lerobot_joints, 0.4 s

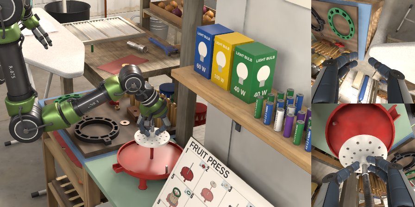R joints 17 -1 119 1 -78 -154, 508 -302 960, 14 28 -95, -81 59 5, 13, tips 0 -15 142, 12 16 145, -12 16 145. L joints 52 -7 138 0 -100 -126, 349 449 1034, 46 -26 -85, -4 95 -31, 24, tips 0 21 146, 12 -20 147, -12 -20 147. Torso joints 681. Base. Camera -115 -1528 1773, 41 79 -46, 90 -44 3
{"right_j1.pos": 16.7, "right_j2.pos": -0.7, "right_j3.pos": 119.0, "right_j4.pos": 1.2, "right_j5.pos": -77.7, "right_j6.pos": -153.5, "right_grip.pos": 10, "right_thumb_x.pos": 0.0, "right_thumb_y.pos": -14.6, "right_thumb_z.pos": 141.8, "right_index_x.pos": 11.5, "right_index_y.pos": 15.6, "right_index_z.pos": 144.6, "right_middle_x.pos": -11.5, "right_middle_y.pos": 15.6, "right_middle_z.pos": 144.7, "left_j1.pos": 52.5, "left_j2.pos": -6.5, "left_j3.pos": 138.5, "left_j4.pos": 0.3, "left_j5.pos": -100.2, "left_j6.pos": -126.4, "left_grip.pos": 19, "left_thumb_x.pos": 0.0, "left_thumb_y.pos": 20.9, "left_thumb_z.pos": 145.5, "left_index_x.pos": 11.5, "left_index_y.pos": -20.0, "left_index_z.pos": 146.6, "left_middle_x.pos": -11.5, "left_middle_y.pos": -20.0, "left_middle_z.pos": 146.6, "t1.pos": 680.6, "forward.pos": 0.0, "left.pos": 0.0, "turn_left.pos": 0.0}

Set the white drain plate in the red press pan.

{"right_j1.pos": 16.6, "right_j2.pos": -3.8, "right_j3.pos": 111.4, "right_j4.pos": 1.2, "right_j5.pos": -66.8, "right_j6.pos": -153.6, "right_grip.pos": 0, "right_thumb_x.pos": 0.0, "right_thumb_y.pos": 5.9, "right_thumb_z.pos": 132.3, "right_index_x.pos": 11.5, "right_index_y.pos": -4.2, "right_index_z.pos": 136.2, "right_middle_x.pos": -11.5, "right_middle_y.pos": -3.5, "right_middle_z.pos": 135.7, "left_j1.pos": 52.5, "left_j2.pos": -6.5, "left_j3.pos": 138.5, "left_j4.pos": 0.3, "left_j5.pos": -100.2, "left_j6.pos": -126.4, "left_grip.pos": 19, "left_thumb_x.pos": 0.0, "left_thumb_y.pos": 20.4, "left_thumb_z.pos": 145.6, "left_index_x.pos": 11.5, "left_index_y.pos": -20.4, "left_index_z.pos": 146.8, "left_middle_x.pos": -11.5, "left_middle_y.pos": -20.4, "left_middle_z.pos": 146.8, "t1.pos": 680.6, "forward.pos": -0.1, "left.pos": -0.1, "turn_left.pos": 0.0}
